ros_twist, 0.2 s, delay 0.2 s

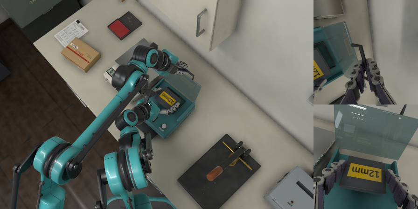R 612 -178 104, 62 -52 -59, -64 -77 0, 89. L 692 -245 214, 28 -49 -83, 64 -55 54, 7. Camera 105 -255 1281, 37 9 -92, 6 -100 -8

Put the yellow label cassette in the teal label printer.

right_twist: {linear: {x: 0.002, y: -0.005, z: -0.044}, angular: {x: 0.00, y: 0.00, z: 0.00}}
right_gripper: {position: 0.081}
left_twist: {linear: {x: 0.000, y: 0.000, z: 0.000}, angular: {x: 0.00, y: 0.00, z: 0.00}}
left_gripper: {position: 0.004}
